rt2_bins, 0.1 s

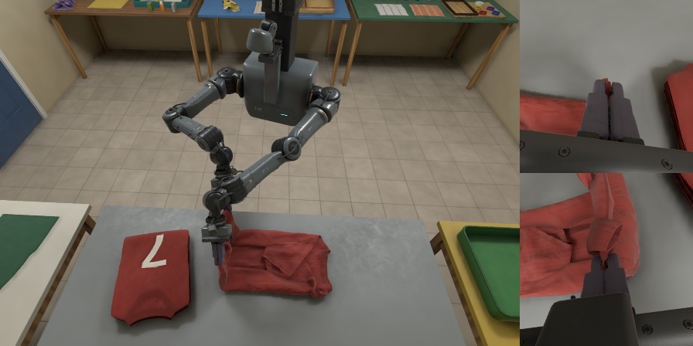R 625 4 993, 58 32 -75, 29 -94 -17, 5. L 826 65 987, 65 32 -69, 29 -94 -17, 6. Base. Camera 1158 342 1937, -60 -23 -76, -35 94 0

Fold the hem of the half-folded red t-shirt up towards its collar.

0 128 128 128 128 128 128 243 128 128 128 128 128 128 243 122 150 128
